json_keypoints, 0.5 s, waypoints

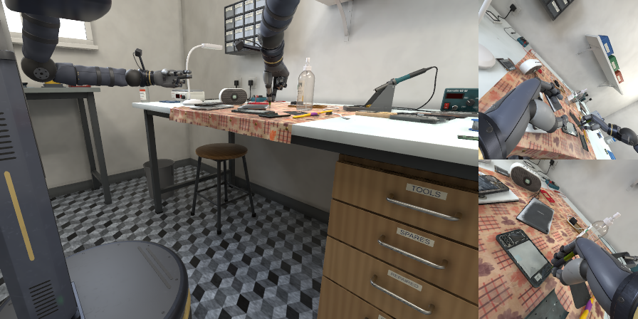R 596 -138 817, 10 12 -99, 87 47 14, 2, tips 15 39 124, 25 58 125, 6 54 125, -10 43 56, -22 42 51. L 470 230 905, 29 -96 0, -96 -29 0, 35, tips 15 -22 124, 24 -72 125, 6 -72 125, -10 -40 66, -22 -39 59. Base. Camera -69 -724 856, 63 72 -29, 75 -66 0
{"right": {"points": [584.8, -151.6, 935.2, 586.8, -142.8, 815.0, 606.0, -132.5, 818.1], "thumb": [14.8, 38.9, 123.5], "index": [24.6, 57.7, 125.2], "middle": [6.3, 54.4, 124.5], "ring": [-10.2, 42.7, 55.7], "little": [-22.1, 42.0, 50.9]}, "left": {"points": [435.5, 344.8, 904.8, 444.0, 222.0, 904.8, 496.5, 237.9, 904.9], "thumb": [15.4, -22.1, 124.1], "index": [23.6, -72.0, 125.2], "middle": [6.0, -71.9, 125.3], "ring": [-9.8, -40.0, 65.7], "little": [-21.6, -38.5, 59.3]}, "base": [0.0, 0.0, 0.000]}

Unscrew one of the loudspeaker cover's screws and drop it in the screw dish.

{"right": {"points": [596.7, -157.7, 929.3, 593.7, -149.6, 809.2, 603.8, -132.5, 811.8], "thumb": [16.2, 53.9, 117.6], "index": [21.6, 47.6, 121.2], "middle": [6.3, 51.2, 123.4], "ring": [-10.5, 42.2, 56.2], "little": [-21.7, 42.0, 50.9]}, "left": {"points": [436.5, 345.0, 904.4, 445.1, 222.2, 904.3, 497.3, 238.0, 904.4], "thumb": [15.6, -22.1, 124.4], "index": [23.6, -71.5, 125.2], "middle": [6.0, -72.0, 125.3], "ring": [-9.8, -39.9, 65.7], "little": [-21.4, -39.0, 58.7]}, "base": [0.1, 0.0, 0.000]}
